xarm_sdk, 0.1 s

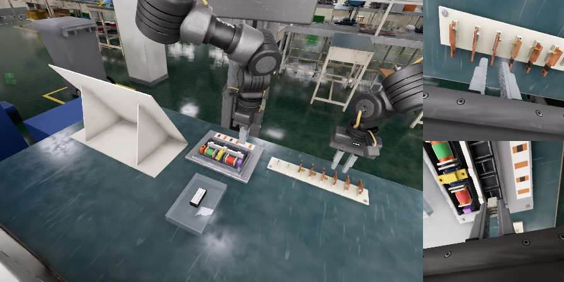R 286 54 85, 0 0 -100, -98 21 0, 13. L 295 358 59, 0 0 -100, -20 -98 0, 20. Base. Camera 837 92 502, -75 -20 -62, -29 96 3
right.set_servo_cartesian([286.3, 53.6, 84.6, -179.9, 0.0, -102.2])
right.set_gripper_position(104)
left.set_servo_cartesian([294.9, 357.6, 59.0, -179.8, 0.0, -11.3])
left.set_gripper_position(155)
base.move(0.0, 0.0, 0.0)

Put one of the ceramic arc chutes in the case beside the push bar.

right.set_servo_cartesian([282.5, 55.0, 76.5, -179.9, 0.0, -101.2])
right.set_gripper_position(0)
left.set_servo_cartesian([295.3, 357.2, 59.0, -179.8, 0.1, -11.3])
